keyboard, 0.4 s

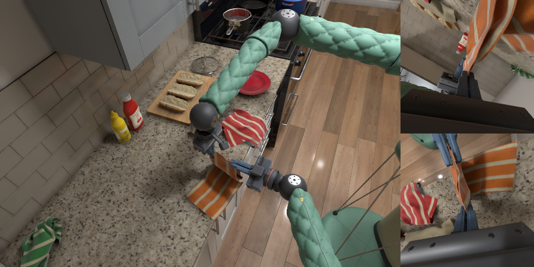R -26 785 568, 6 100 8, -59 10 -80, 3. L 56 781 508, -84 7 53, -49 32 -81, 3. Base. Camera 1366, -6 76 64, 100 8 0

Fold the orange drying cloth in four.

R> a23 s34 i5 q2 l3 x3 L> a21 f1 s36 i10 e1 l6 x2
